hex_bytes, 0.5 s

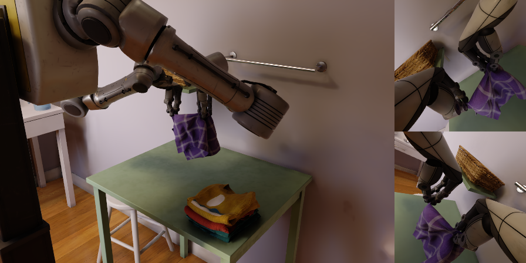R 23 388 1173, 1 100 7, -15 -7 99, 0, tips 16 38 135, 26 53 135, 4 54 137, -11 51 131. L -88 388 1198, 2 100 7, -55 6 -83, 0, tips 17 -39 134, 26 -52 135, 8 -51 135, -11 -51 131. Base. Camera 662, 0 36 93, 100 0 0

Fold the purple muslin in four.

7B477365678B793972FFF8008008008008008008008008008008008008697836638967F396BFEC800800800800800800800800800800800800800800800
